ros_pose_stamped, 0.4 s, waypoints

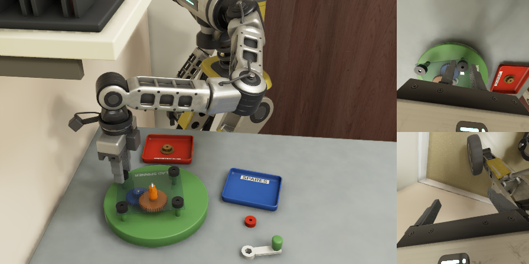R 42 -272 459, 0 0 -100, 0 100 0, 110. L 487 425 917, 0 0 -100, -64 -77 0, 33. Base. Camera 660 1136 1532, -37 -73 -58, -89 45 0
right_pose: {position: {x: 0.0420, y: -0.2715, z: 0.4590}, orientation: {x: 0.000, y: -1.000, z: -0.001, w: 0.000}}
right_gripper: {position: 0.1100}
left_pose: {position: {x: 0.4868, y: 0.4246, z: 0.9169}, orientation: {x: -0.941, y: 0.338, z: -0.001, w: 0.002}}
left_gripper: {position: 0.0331}
base: {forward: 0.0000, left: 0.0000, turn_left: 0.000}

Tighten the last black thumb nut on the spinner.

left_pose: {position: {x: 0.4869, y: 0.4246, z: 0.9170}, orientation: {x: -0.941, y: 0.338, z: -0.001, w: 0.002}}
left_gripper: {position: 0.0000}
